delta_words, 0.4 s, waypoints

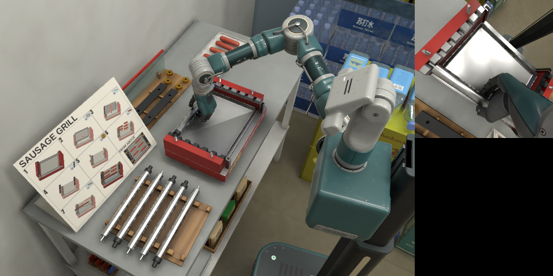R -34 1095 983, -53 79 30, 71 61 -34, 26, tips 15 28 124, 20 69 125, 4 69 125, -13 68 122, -27 67 110. Base. Camera 1196, 1 79 61, 100 -1 0

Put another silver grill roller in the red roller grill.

R right 0 open 6t500497500i500501500m500501500r500503500l500506500 B500500500
